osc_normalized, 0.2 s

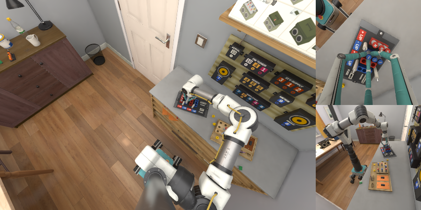R 572 140 69, 3 0 -100, 96 27 3, 13, tips 0 -11 200, 12 7 200, -12 7 199. Base. Camera 50 35 1046, 31 26 -92, 63 -77 0

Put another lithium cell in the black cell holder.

[0.000, 0.000, 0.000, 0.000, 0.000, 0.000, 0.85, 0.000, -0.037, 0.006, 0.051, 0.038, 0.013, -0.044, 0.019, 0.013, 0.000, 0.000, 0.000]
